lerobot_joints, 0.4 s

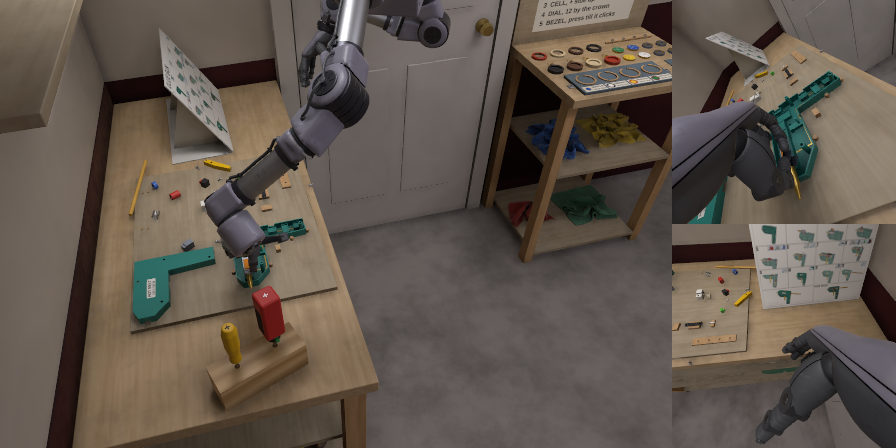R joints -29 1 136 -157 91 -165, 222 -64 1049, -37 43 -82, 92 6 -39, 96, tips 15 -12 123, 26 105 124, 5 106 125, -16 106 122, -40 102 103. L joints -28 67 63 127 -62 -111, 206 624 931, 0 -1 -100, -55 84 0, 1, tips 15 -34 108, 22 -55 110, 5 -45 65, -12 -42 57, -28 -39 52. Torso joints 730. Base. Camera -227 1400 1846, 20 -70 -68, -97 -25 -4
{"right_j1.pos": -28.8, "right_j2.pos": 1.3, "right_j3.pos": 136.3, "right_j4.pos": -156.6, "right_j5.pos": 90.8, "right_j6.pos": -165.1, "right_grip.pos": 100, "right_thumb_x.pos": 15.0, "right_thumb_y.pos": -12.0, "right_thumb_z.pos": 123.1, "right_index_x.pos": 25.9, "right_index_y.pos": 105.4, "right_index_z.pos": 124.4, "right_middle_x.pos": 5.0, "right_middle_y.pos": 106.3, "right_middle_z.pos": 125.3, "right_ring_x.pos": -16.1, "right_ring_y.pos": 106.2, "right_ring_z.pos": 121.7, "right_little_x.pos": -39.7, "right_little_y.pos": 102.0, "right_little_z.pos": 103.2, "left_j1.pos": -27.8, "left_j2.pos": 67.1, "left_j3.pos": 62.9, "left_j4.pos": 126.8, "left_j5.pos": -61.6, "left_j6.pos": -110.9, "left_grip.pos": 1, "left_thumb_x.pos": 15.1, "left_thumb_y.pos": -33.7, "left_thumb_z.pos": 108.2, "left_index_x.pos": 21.6, "left_index_y.pos": -55.0, "left_index_z.pos": 110.0, "left_middle_x.pos": 5.0, "left_middle_y.pos": -44.9, "left_middle_z.pos": 64.5, "left_ring_x.pos": -11.7, "left_ring_y.pos": -42.3, "left_ring_z.pos": 57.5, "left_little_x.pos": -27.5, "left_little_y.pos": -39.2, "left_little_z.pos": 52.2, "t1.pos": 730.4, "forward.pos": 0.0, "left.pos": 0.0, "turn_left.pos": 0.0}

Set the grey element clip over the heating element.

{"right_j1.pos": -28.8, "right_j2.pos": 1.3, "right_j3.pos": 136.3, "right_j4.pos": -156.6, "right_j5.pos": 90.8, "right_j6.pos": -165.1, "right_grip.pos": 100, "right_thumb_x.pos": 15.0, "right_thumb_y.pos": -12.0, "right_thumb_z.pos": 123.1, "right_index_x.pos": 25.9, "right_index_y.pos": 105.4, "right_index_z.pos": 124.4, "right_middle_x.pos": 5.0, "right_middle_y.pos": 106.3, "right_middle_z.pos": 125.3, "right_ring_x.pos": -16.1, "right_ring_y.pos": 106.2, "right_ring_z.pos": 121.8, "right_little_x.pos": -39.7, "right_little_y.pos": 102.0, "right_little_z.pos": 103.2, "left_j1.pos": -31.8, "left_j2.pos": 69.0, "left_j3.pos": 65.3, "left_j4.pos": 129.9, "left_j5.pos": -60.8, "left_j6.pos": -114.1, "left_grip.pos": 0, "left_thumb_x.pos": 16.2, "left_thumb_y.pos": -37.7, "left_thumb_z.pos": 106.7, "left_index_x.pos": 21.6, "left_index_y.pos": -51.2, "left_index_z.pos": 108.1, "left_middle_x.pos": 5.0, "left_middle_y.pos": -44.9, "left_middle_z.pos": 64.5, "left_ring_x.pos": -11.5, "left_ring_y.pos": -41.5, "left_ring_z.pos": 58.2, "left_little_x.pos": -27.1, "left_little_y.pos": -38.5, "left_little_z.pos": 52.9, "t1.pos": 730.5, "forward.pos": -0.1, "left.pos": 0.0, "turn_left.pos": 0.0}
